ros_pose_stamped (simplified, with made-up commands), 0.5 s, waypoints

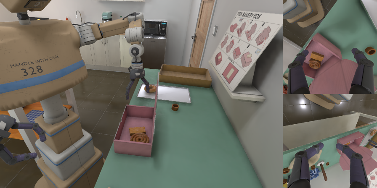R 358 -208 190, 13 50 -85, -32 84 44, 33, tips 0 -26 146, 0 24 146. L 377 298 141, 11 -8 -99, 34 94 -4, 122, tips 0 70 146, 0 -69 147. Base. Camera 789 -284 573, -48 71 -52, 82 57 2
right_pose: {position: {x: 0.3576, y: -0.2077, z: 0.1903}, orientation: {x: -0.142, y: 0.952, z: 0.249, w: 0.105}}
right_gripper: {position: 0.0332}
right_thumb: {thumb_x: 0.0000, thumb_y: -0.0255, thumb_z: 0.1460}
right_index: {index_x: 0.0000, index_y: 0.0243, index_z: 0.1462}
left_pose: {position: {x: 0.3767, y: 0.2981, z: 0.1415}, orientation: {x: 0.170, y: 0.983, z: -0.030, w: 0.061}}
left_gripper: {position: 0.1217}
left_thumb: {thumb_x: 0.0000, thumb_y: 0.0695, thumb_z: 0.1460}
left_index: {index_x: 0.0000, index_y: -0.0688, index_z: 0.1465}
base: {forward: 0.0000, left: 0.0000, turn_left: 0.000}

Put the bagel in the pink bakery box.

right_pose: {position: {x: 0.3576, y: -0.2070, z: 0.1908}, orientation: {x: -0.142, y: 0.952, z: 0.248, w: 0.105}}
right_gripper: {position: 0.0335}
right_thumb: {thumb_x: 0.0000, thumb_y: -0.0250, thumb_z: 0.1456}
right_index: {index_x: 0.0000, index_y: 0.0247, index_z: 0.1461}
left_pose: {position: {x: 0.3073, y: 0.4939, z: 0.1203}, orientation: {x: 0.201, y: 0.980, z: -0.013, w: 0.007}}
left_thumb: {thumb_x: 0.0000, thumb_y: 0.0694, thumb_z: 0.1460}
left_index: {index_x: 0.0000, index_y: -0.0689, index_z: 0.1465}
